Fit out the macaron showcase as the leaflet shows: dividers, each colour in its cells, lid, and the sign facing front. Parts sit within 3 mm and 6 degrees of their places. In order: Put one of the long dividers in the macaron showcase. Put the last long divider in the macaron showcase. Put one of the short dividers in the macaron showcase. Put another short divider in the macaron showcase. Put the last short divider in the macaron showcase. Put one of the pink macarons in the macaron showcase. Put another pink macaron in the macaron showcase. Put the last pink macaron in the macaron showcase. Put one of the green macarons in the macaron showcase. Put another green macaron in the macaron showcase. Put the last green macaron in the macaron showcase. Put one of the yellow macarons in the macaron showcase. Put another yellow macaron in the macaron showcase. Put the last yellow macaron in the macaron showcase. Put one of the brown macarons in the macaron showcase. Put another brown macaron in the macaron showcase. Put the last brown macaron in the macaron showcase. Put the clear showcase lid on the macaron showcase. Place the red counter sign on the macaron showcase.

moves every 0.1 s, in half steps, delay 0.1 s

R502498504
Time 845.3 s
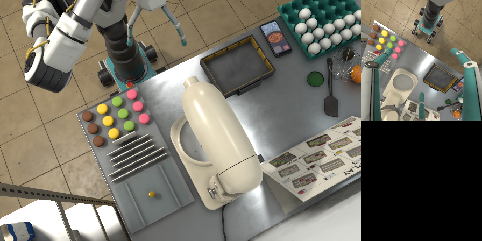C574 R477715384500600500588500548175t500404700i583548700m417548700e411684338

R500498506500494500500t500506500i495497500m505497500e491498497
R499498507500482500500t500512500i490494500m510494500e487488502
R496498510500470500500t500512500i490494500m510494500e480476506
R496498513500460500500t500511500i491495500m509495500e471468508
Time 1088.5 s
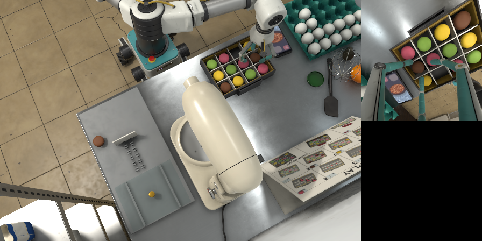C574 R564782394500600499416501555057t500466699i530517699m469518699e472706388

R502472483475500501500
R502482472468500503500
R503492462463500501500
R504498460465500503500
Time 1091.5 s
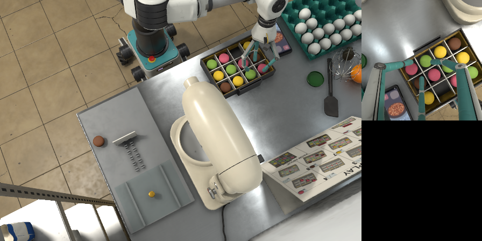C574 R566780383499595469416516552056t500466699i530517699m470517700e475701394

R500490503
hold
hold
hold
R496496502500502500500
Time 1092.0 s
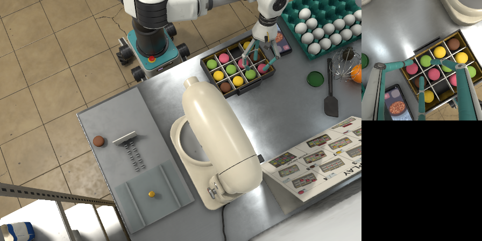C574 R566778383499595469416516552056t500466699i530517699m470517700e476700394

R494496497
R494500497500504500500
R496506499
R499510501
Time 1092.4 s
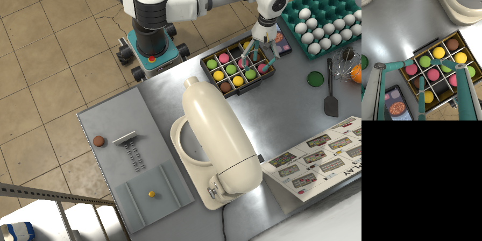C574 R565778383498595469417516553056t500466699i530517699m470517700e475700394

R500508503
hold
hold
hold
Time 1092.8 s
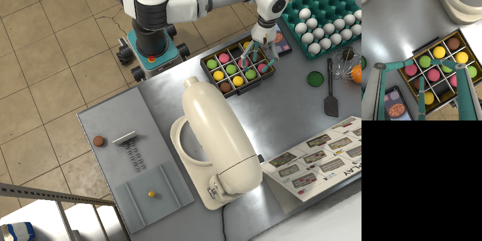C574 R565780383498595469417516554056t500466699i530517699m470517700e475701393

R499504501
R499510501
R499512501
R499510501
R499506501
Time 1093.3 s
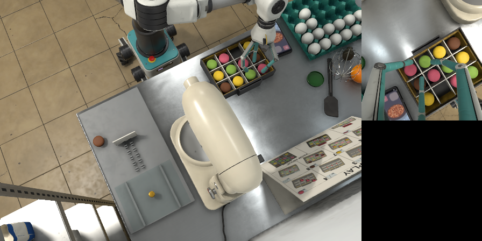C574 R565781383498595469417516554056t500466699i530517699m470517700e475702393

R499504501
R502502504
R502500507
R502498510m500500499
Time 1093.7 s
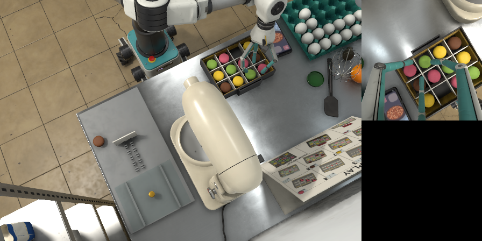C574 R565782383498595469417516554056t500466699i530517699m470517700e475702393

R502498510e507494510
Re505494507
hold
R500494503
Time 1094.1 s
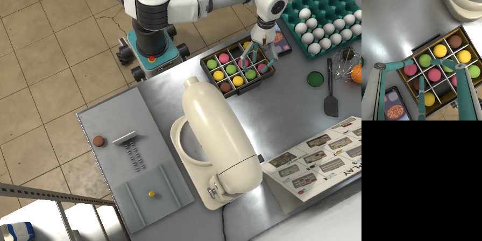C574 R565782384498595469417516554055t500466699i530517699m471517699e476701394

R499490501m498501501
R500482503
R500478503
R500478503m501500500
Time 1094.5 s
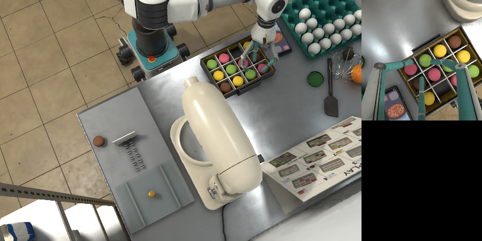C574 R565781384498595469417516554057t500466699i530517699m469518700e476701394

R500484503
hold
R499494501
hold
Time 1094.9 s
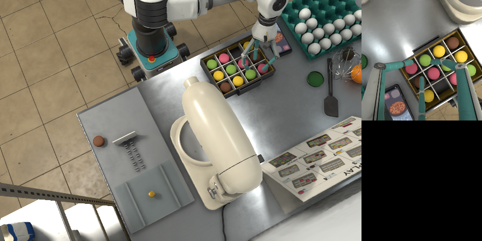C574 R565778384498595469417516554056t500466699i530517699m470518700e476700394

hold
hold
R500490503
R497480503
R487468499
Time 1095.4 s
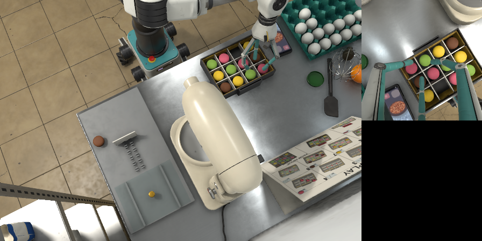C574 R565778384498595469417516554056t500466699i530517699m470518700e475699394

R472464495500502500500
R447468486501508501500
R424476479503514500500e440472458
R400484473504520501500e419472446
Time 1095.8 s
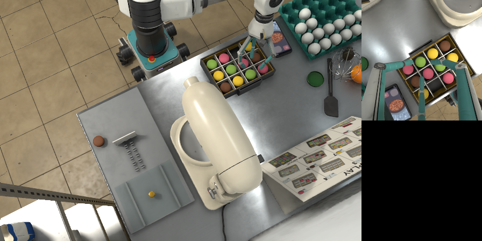C574 R559772382497595470419515556056t500466699i530517699m470518700e471696392

R383490468506524500500e407474441
R374496465506530500500e400482440
R373498464507532498500e396486445
R374496465507534498500e393488450
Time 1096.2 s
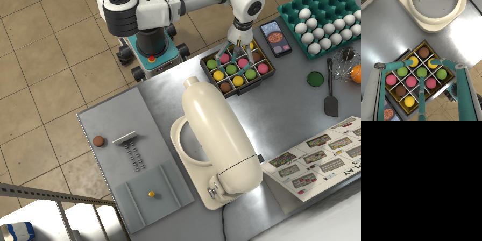C574 R539771376494596473428515568056t500466699i530517699m470518700e455691382

R374498465508536500500e391492456
R374496465507538498500e388494462
R376498467507538498500e388498467
R376498467507538498500e383500473
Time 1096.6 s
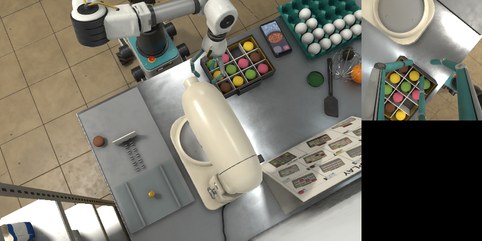C574 R516771370490597479445513583056t500466699i530517699m470518700e435688373

R375498464507540498500e382506478
R375498458508542497500e379510483
R378496452507542495500e378512490
R382496445507542495500e381516496
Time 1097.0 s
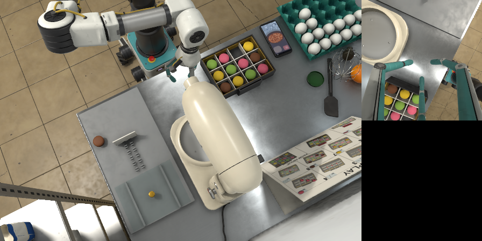C574 R494771363489598486467510594056t500466699i530517699m470518700e414689369

R384498439507542495500e384520502
R387498436505542494500e388526506
R386498435504542496500e390524513
R386498435503542494500
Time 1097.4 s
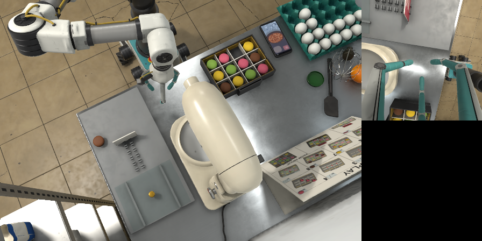C574 R473771352490599493493506600056t500466699i530517699m470518700e392692369

R387496434503540494500
R387496434503540494500
R386496435503538494500e409532528
R386498435503536494500e415532530
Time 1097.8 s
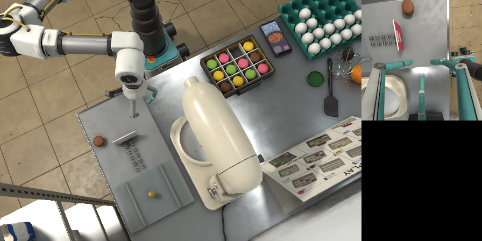C574 R453771340493600497518504598056t500466699i530517699m470518700e373697373

R386496435500536494500e421530533
R384498436500534494500e430530531
R387498436500532494500
R392502440500528497500
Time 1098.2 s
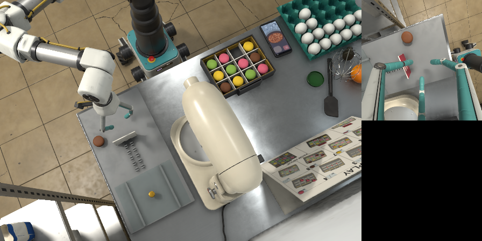C574 R433771328497600500539501592056t500466699i530517699m470518700e359702378

R399508444500524497500
R419522455500520497500
R441532467499516499500
R467540483499510499500
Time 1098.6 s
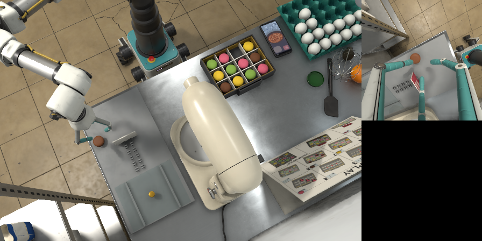C574 R416774319500600501552500586056t500466699i530517699m470518700e351708382

R486540492
R497534500
R500528503e501502499
R502520504e501500499
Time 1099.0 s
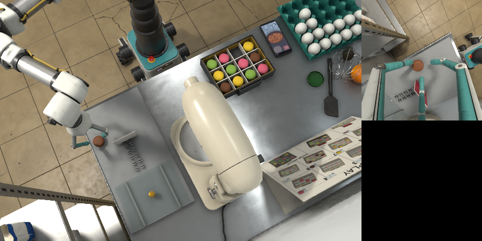C574 R413781317500600500554499584056t500466699i530517699m470518700e349711383

R502512504
hold
hold
R501498501
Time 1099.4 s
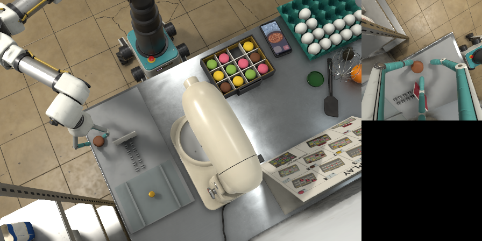C574 R413783317500600500554500584056t500466699i530517699m470518700e348711383

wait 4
R502496504
hold
hold
R503506503
R504518504
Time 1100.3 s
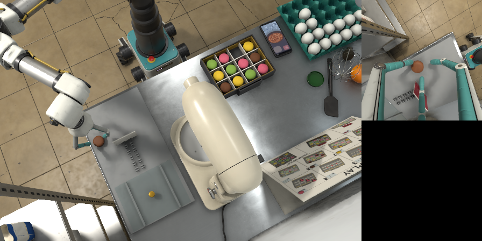C574 R413783317500600500554500584056t500466699i530517699m470518700e349711383

R504524504
R503522503
R502516504
R502510504
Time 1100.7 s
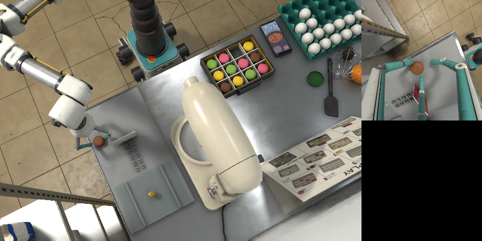C574 R413787317500600500554500584056t500466699i530517699m470518700e349712383

R500504503
hold
hold
hold
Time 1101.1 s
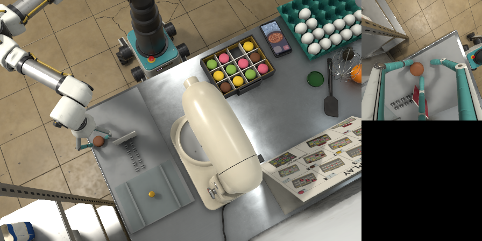C574 R413789317500600500554500584056t500466699i530517699m470518700e349713383

R500498503t500502500i498499500m503498500
Rt500505500i496498500m504497500
R499500501m505497500
Rt500505500i496498500m504498500
R500498503i496498499m505497498
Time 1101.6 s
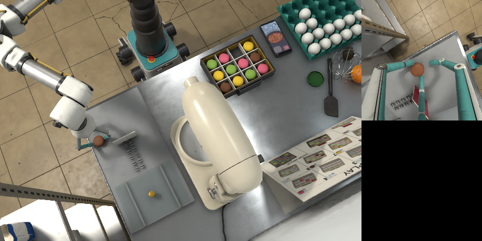C574 R413789317500600500554500584048t500470699i527516699m473515700e349713383

Rt500503499i496497499m505496498
Rt500504499i496497499m506495498
Rt500505499
Rm504495499
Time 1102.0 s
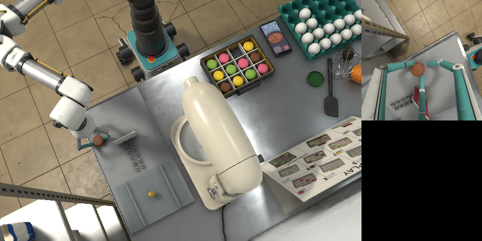C574 R413789317500600500554500584043t500471699i522512698m476516699e348713383

R500496503m504494499
R500490503
R500480503
R502466504
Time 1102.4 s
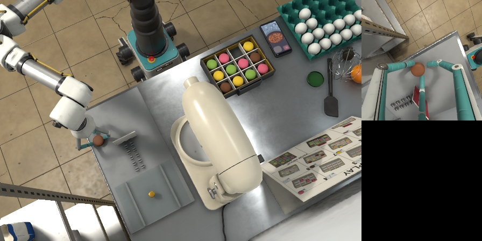C574 R413789317500600500554500584041t500471699i521512698m475516699e348713383

R504452504
R512434508
R525422517
R551424536e517470494
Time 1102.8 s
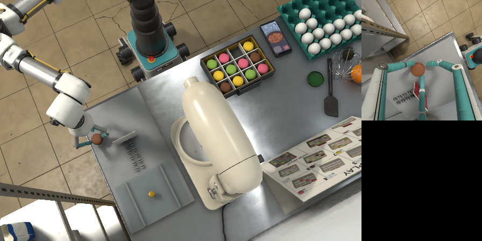C574 R414782317500600500554500584041t500471699i521512698m475516699e349711383

R576438554e528464488
R596460567e533466485
R606482574e542472479
R610492575e546474477
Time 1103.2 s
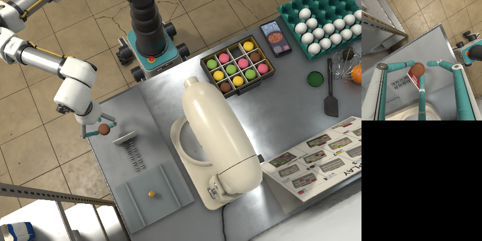C574 R425771324500600500554500584041t500471699i521512698m475516699e353705382

R611494578m504493499
R611496578
R611496578
R612496576e568468476
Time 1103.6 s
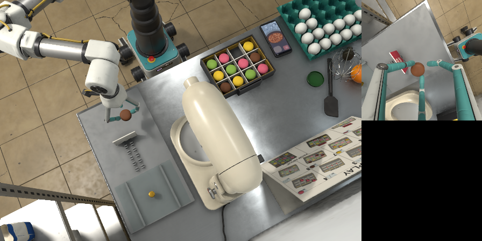C574 R444770338500600500554501584042t500471699i521512698m475515699e362700377

R612496576
R612496576
R611496578
R611496578e590474482
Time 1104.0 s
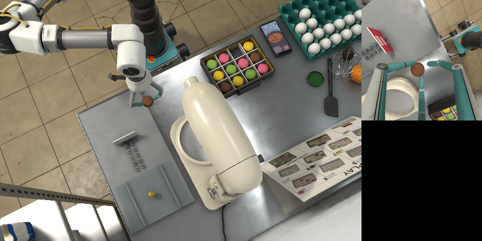C574 R464770350500600500554501584042t500471699i521512698m475515699e376694373

R610496575e593470488
R610496575e599474491
R612496576e602480493
R611496578e605480499
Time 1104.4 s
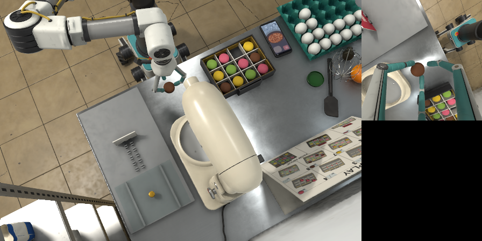C574 R484770363500600500554500584042t500471699i521512698m475515699e393689370

R611496578e608482504
R611496578e609486509
R611496578e611492513
R610496575e611494518
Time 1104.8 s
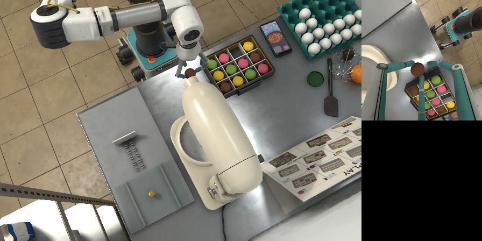C574 R503769377500600500555500584042t500471699i521512698m475515699e413685371

R610496575e610494526
R609498577
R609496577
R606498574e605504540
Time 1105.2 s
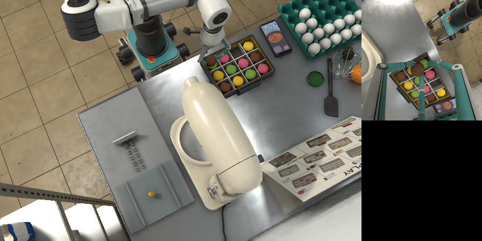C574 R523769390500600500555500584042t500471699i521512698m474515699e434683376

R600498568
R586502560
R570508551
R547518535
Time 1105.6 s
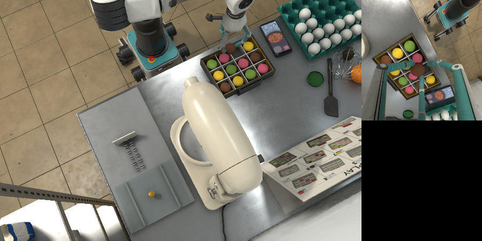C574 R541769402500600500554500584042t500471699i521512698m474515699e452684383

R529526522
R515528511
R506526505e510510501
R500520503
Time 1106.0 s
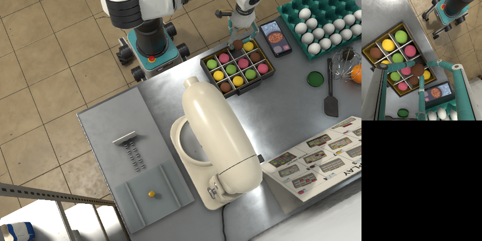C574 R547773406500600500554500584042t500471699i521512698m474515699e459687386

R500514503
hold
hold
hold
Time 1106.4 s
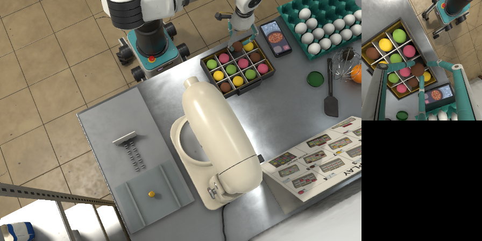C574 R547776406500600500554500584042t500471699i521512698m474515699e459688386

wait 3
R500500503
hold
hold
R501510501
R501522501
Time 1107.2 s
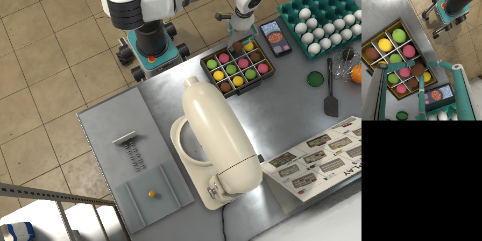C574 R547777406500600500554500584042t500471699i521512698m474515699e459688385

R501530501
R501528501
R500522503
R500516503
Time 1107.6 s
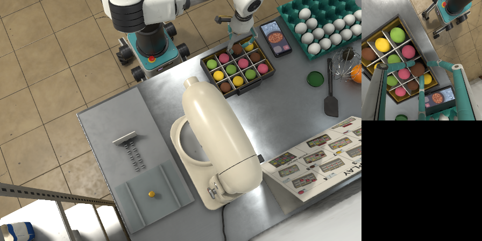C574 R548781406500600500554500584042t500471699i521512698m474515699e460690385

hold
hold
hold
R500500503t500503499m503496499
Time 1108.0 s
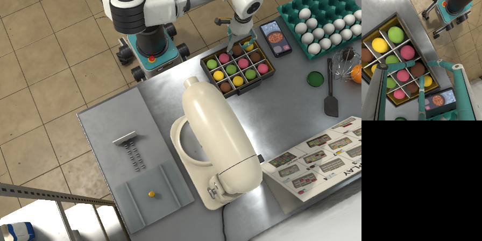C574 R547783406500600500554500584042t500471699i522512698m475515699e460692384

Rt500501500i499500500m501499500
Rt500499500i501500500m499500500
Rt500499500i501501500m499501500
Rt500498500i502501500m498501500
Rt500498500i503501500m497501500
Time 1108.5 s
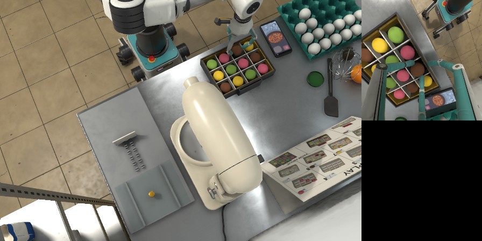C574 R547783406500600500554500584045t500470699i523513698m474516699e460692384

Rt500495500i506503500m495502500
Rt500495500i505503500m495502500
Rt500495500i504503500m495502500
Rt500499500i502502501m497502501
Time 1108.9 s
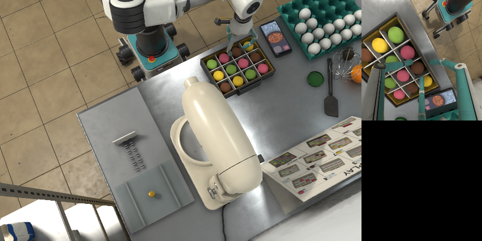C574 R547783406500600500554500584056t500465699i528516699m470517699e460692384

Rt500501500
Rm498501501
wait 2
R501492501t500505500i495497500m504498500
R501480501t500511500i490494500m510495500
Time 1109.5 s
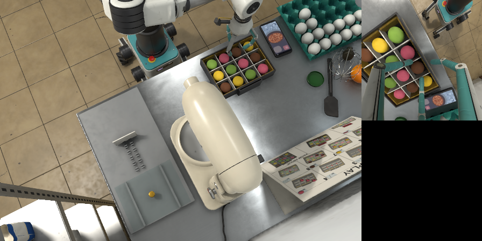C574 R547783406501600500554500584058t500465699i530517699m468518699e460692384

R499464501t500511500i491495500m511494500e499482507
R493450499t500504500i496498500m505497500
R475442485499498501500
R452444466499496501500t500504499i494497498m505497498
